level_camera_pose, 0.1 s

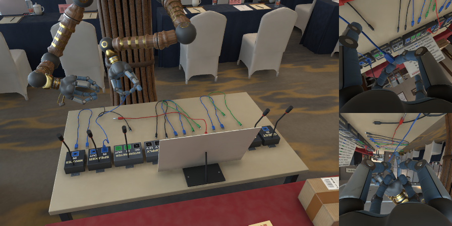R -402 744 1187, 87 42 26, 3 -57 82, 38, tips 0 -29 179, 29 0 179, 0 29 179, -29 0 178. L -207 742 1169, 42 76 -49, 75 1 66, 5, tips 0 12 160, 116 0 177, -1 -13 160, -115 0 177. Base. Camera 965, 0 60 80, 100 0 0
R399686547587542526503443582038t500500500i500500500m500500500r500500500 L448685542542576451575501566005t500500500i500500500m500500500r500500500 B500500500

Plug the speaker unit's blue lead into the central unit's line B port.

R399686547587543526503443582038i501500500 L446679542546571447576501565000t500486488m501522482
